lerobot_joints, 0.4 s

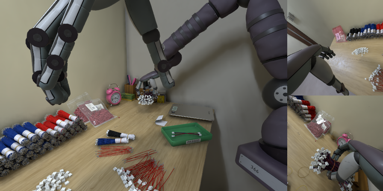R joints 60 1 9 113 14 11 -36, 361 -642 83, 6 -4 -100, 83 -55 7, 41, tips 15 11 139, 23 65 140, 6 69 141, -10 37 57, -24 35 51. L joints -81 42 -53 84 -6 48 38, 581 -91 292, 0 0 -100, -100 0 0, 114, tips 15 24 137, 21 -109 141, 4 -109 140, -13 -110 136, -28 -111 118. Torso joints 380. Camera 609 97 335, -29 -91 -30, -95 30 0
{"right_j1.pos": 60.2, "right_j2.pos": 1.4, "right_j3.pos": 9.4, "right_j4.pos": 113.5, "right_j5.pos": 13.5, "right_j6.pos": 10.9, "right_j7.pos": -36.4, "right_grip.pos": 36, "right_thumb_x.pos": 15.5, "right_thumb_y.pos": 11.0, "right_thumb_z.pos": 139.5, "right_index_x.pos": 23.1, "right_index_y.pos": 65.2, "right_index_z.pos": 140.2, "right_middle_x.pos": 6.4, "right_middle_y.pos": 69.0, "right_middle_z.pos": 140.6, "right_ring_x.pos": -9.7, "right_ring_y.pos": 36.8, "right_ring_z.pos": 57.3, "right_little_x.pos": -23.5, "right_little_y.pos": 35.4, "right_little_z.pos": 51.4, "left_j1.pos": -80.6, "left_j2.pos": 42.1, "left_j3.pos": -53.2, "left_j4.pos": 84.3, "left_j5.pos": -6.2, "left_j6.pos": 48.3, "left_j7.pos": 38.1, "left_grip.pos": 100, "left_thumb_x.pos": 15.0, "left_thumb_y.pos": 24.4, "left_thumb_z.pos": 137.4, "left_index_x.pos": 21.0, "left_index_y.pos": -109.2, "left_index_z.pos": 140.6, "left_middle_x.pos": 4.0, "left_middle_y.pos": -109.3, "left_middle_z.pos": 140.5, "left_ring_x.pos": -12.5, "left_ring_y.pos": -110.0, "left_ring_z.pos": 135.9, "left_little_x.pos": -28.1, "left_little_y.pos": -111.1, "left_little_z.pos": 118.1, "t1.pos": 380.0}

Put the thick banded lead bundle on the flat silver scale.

{"right_j1.pos": 63.9, "right_j2.pos": -8.2, "right_j3.pos": 0.2, "right_j4.pos": 120.5, "right_j5.pos": 45.7, "right_j6.pos": 22.5, "right_j7.pos": -77.7, "right_grip.pos": 23, "right_thumb_x.pos": 16.1, "right_thumb_y.pos": 24.7, "right_thumb_z.pos": 137.6, "right_index_x.pos": 22.5, "right_index_y.pos": 59.3, "right_index_z.pos": 138.6, "right_middle_x.pos": 5.9, "right_middle_y.pos": 61.2, "right_middle_z.pos": 138.2, "right_ring_x.pos": -9.8, "right_ring_y.pos": 36.9, "right_ring_z.pos": 57.4, "right_little_x.pos": -23.5, "right_little_y.pos": 35.5, "right_little_z.pos": 51.4, "left_j1.pos": -80.6, "left_j2.pos": 42.0, "left_j3.pos": -53.2, "left_j4.pos": 84.3, "left_j5.pos": -6.3, "left_j6.pos": 48.3, "left_j7.pos": 38.1, "left_grip.pos": 100, "left_thumb_x.pos": 15.0, "left_thumb_y.pos": 24.4, "left_thumb_z.pos": 137.4, "left_index_x.pos": 21.0, "left_index_y.pos": -109.2, "left_index_z.pos": 140.6, "left_middle_x.pos": 4.0, "left_middle_y.pos": -109.3, "left_middle_z.pos": 140.5, "left_ring_x.pos": -12.5, "left_ring_y.pos": -110.0, "left_ring_z.pos": 135.9, "left_little_x.pos": -28.1, "left_little_y.pos": -111.1, "left_little_z.pos": 118.1, "t1.pos": 379.6}
